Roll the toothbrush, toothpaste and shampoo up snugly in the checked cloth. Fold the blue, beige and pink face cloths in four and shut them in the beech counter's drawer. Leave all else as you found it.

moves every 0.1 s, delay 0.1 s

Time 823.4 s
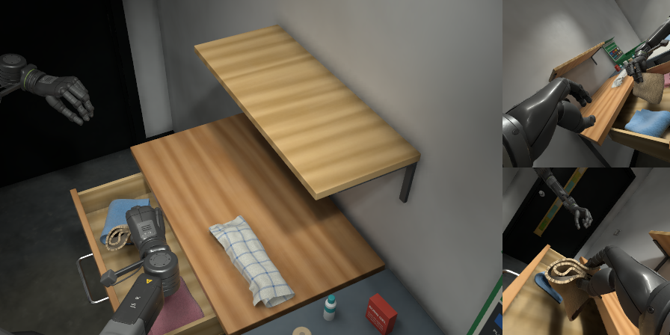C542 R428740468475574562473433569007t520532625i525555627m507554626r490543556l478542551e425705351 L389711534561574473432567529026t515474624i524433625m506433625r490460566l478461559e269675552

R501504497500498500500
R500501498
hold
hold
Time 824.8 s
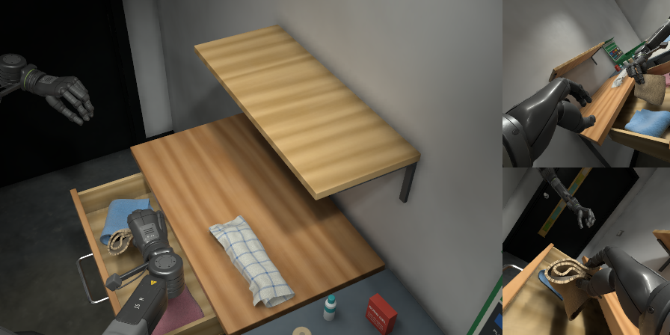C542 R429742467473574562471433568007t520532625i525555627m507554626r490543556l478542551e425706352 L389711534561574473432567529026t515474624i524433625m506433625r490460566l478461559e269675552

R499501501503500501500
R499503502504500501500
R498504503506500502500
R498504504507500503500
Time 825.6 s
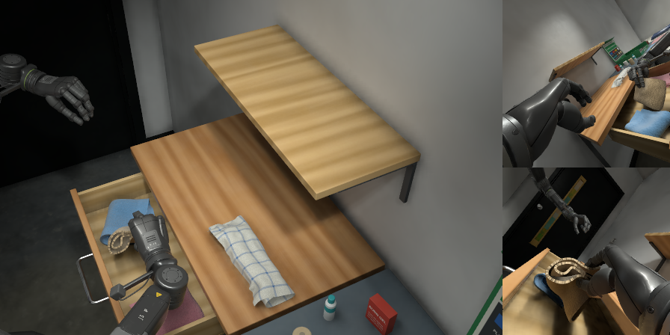C542 R428746471469562572475421557007t520533625i525555627m507554626r490543556l478542551e421716356 L389711534561574473432567529026t515474624i524433625m506433625r490460566l478461559e269675552

R499502501504500501500
R499501500503500501500
hold
hold
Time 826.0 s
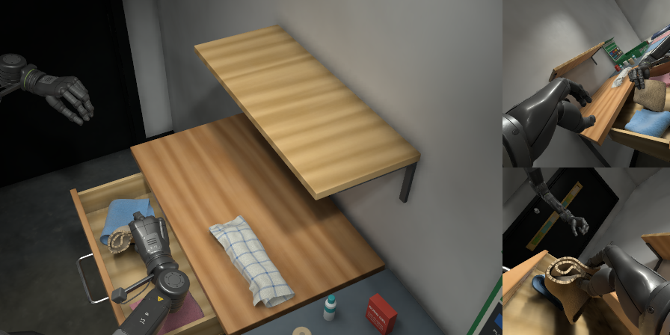C542 R427747472467557575477418553007t520533625i525555627m507554626r490543556l478542551e420720357 L389711534561574473432567529026t515474624i524433625m506433625r490460566l478461559e269675552

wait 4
R500501499
R500503499499500499500
R499504499498500499500
R500505499497500499500
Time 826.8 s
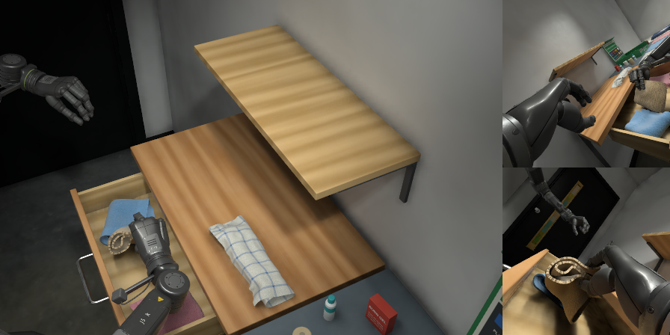C542 R427748472468559574476419554007t520533625i525555627m507554626r490543556l478542551e420720358 L389711534561574473432567529026t515474624i524433625m506433625r490460566l478461559e269675552

R500506498497499499500
R501505497497499498500
R501504496497500498500
R501503496
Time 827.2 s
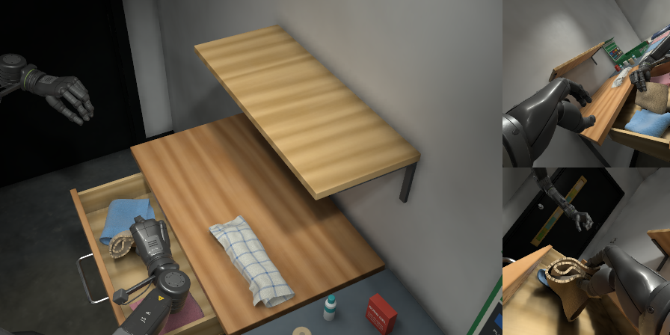C542 R428751471469563571474422557007t520533625i525555627m507554626r490543556l478542551e420719358 L389711534561574473432567529026t515474624i524433625m506433625r490460566l478461559e269675552

R501502495498500499500
R502501493498500499500
R503500492498500499500
R504500491498500499500
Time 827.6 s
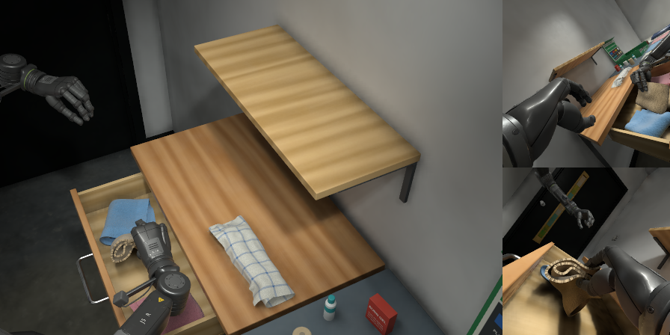C542 R429752469470565569474424560007t520533625i525555627m507554626r490543556l478542551e421718357 L389711534561574473432567529026t515474624i524433625m506433625r490460566l478461559e269675552

R504500490498500499500
R504500489498500499500
R504500489498500499500
R504500489498500499500
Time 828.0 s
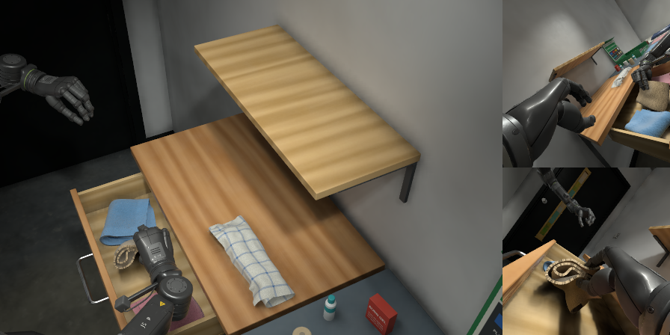C542 R431753465471568567473427563007t520533625i525555627m507554626r490543556l478542551e421716354 L389711534561574473432567529026t515474624i524433625m506433625r490460566l478461559e269675552

R504500489498499499500
R504500489498499499500
R504501490497500499500
R503501491497500499500
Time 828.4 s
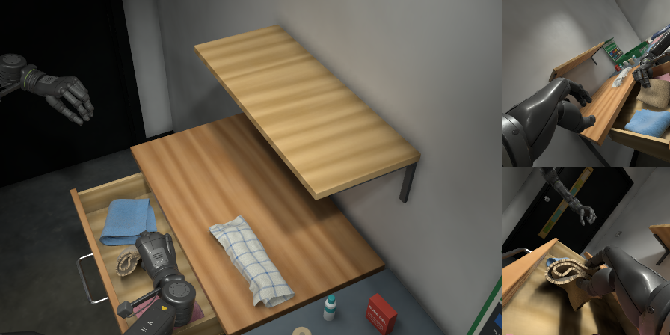C542 R432753460471571565472429565007t520532625i525555627m507554626r490543556l478542551e421714351 L389711534561574473432567529026t515474624i524433625m506433625r490460566l478461559e269675552

R503500492498500499500
R502500494499500499500
R501500496
R501499497
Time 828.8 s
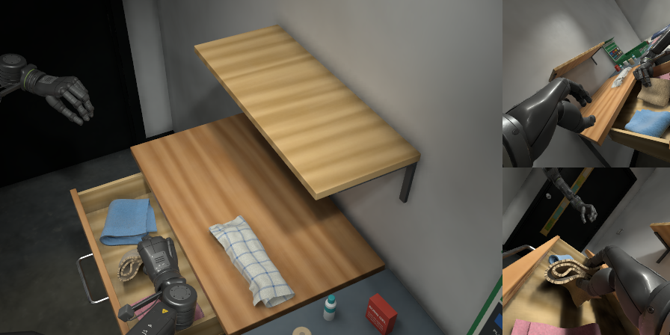C542 R434754458472573563471432567007t520532625i525555627m507554626r490543556l478542551e421712350 L389711534561574473432567529026t515474624i524433625m506433625r490460566l478461559e269675552

R500499498
hold
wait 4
R500499498
hold
